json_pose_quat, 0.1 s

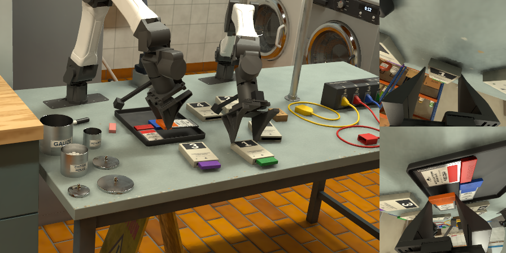R 404 -215 49, 7 47 -88, -99 15 1, 53. L 556 -48 26, 59 -23 -77, 14 97 -18, 75. Camera 1700 -1182 714, -71 59 -38, 60 79 10
{"right": {"position": [0.404, -0.215, 0.049], "rotation": [0.186, -0.632, 0.734, 0.163], "gripper": 0.053}, "left": {"position": [0.556, -0.048, 0.026], "rotation": [0.318, 0.040, 0.941, -0.107], "gripper": 0.075}}

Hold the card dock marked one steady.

{"right": {"position": [0.404, -0.215, 0.045], "rotation": [0.187, -0.629, 0.737, 0.163], "gripper": 0.048}, "left": {"position": [0.557, -0.050, 0.023], "rotation": [0.327, 0.049, 0.941, -0.071]}}
